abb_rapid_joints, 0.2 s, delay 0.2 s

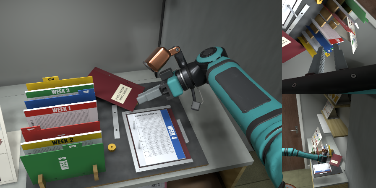R joints 50 3 105 61 83 -76, 598 -342 987, 64 59 -50, -39 80 45, 20. Base. Camera 294 137 1572, 38 -59 -71, -81 -58 5
MoveAbsJ [50.1,3.2,105.1,60.6,83.3,-76.0], vmax, fine, tool0;
g_MoveTo 20.2;
Set_base [0.0,0.0,0.0];

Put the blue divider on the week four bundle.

MoveAbsJ [42.2,8.6,90.5,46.3,84.1,-87.5], vmax, fine, tool0;
Set_base [-0.1,0.3,0.0];
